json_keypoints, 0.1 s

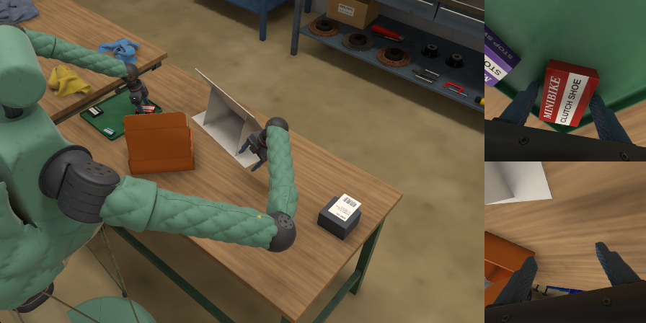R 776 -172 896, -29 42 -86, -19 -91 -38, 80. L 777 480 802, 12 -17 -98, 82 58 0, 70. Base. Camera -254 -1037 2251, 53 46 -71, 66 -75 1
{"right": {"points": [810.7, -222.3, 999.0, 785.5, -126.8, 914.4, 766.8, -217.4, 876.7]}, "left": {"points": [762.4, 500.9, 918.9, 813.6, 506.1, 801.6, 740.5, 454.5, 801.5]}, "base": [0.0, 0.0, 0.000]}

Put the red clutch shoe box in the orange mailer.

{"right": {"points": [810.7, -222.3, 999.0, 785.5, -126.9, 914.5, 766.9, -217.5, 876.7]}, "left": {"points": [762.3, 500.8, 918.9, 804.0, 499.3, 801.7, 750.0, 461.2, 801.6]}}
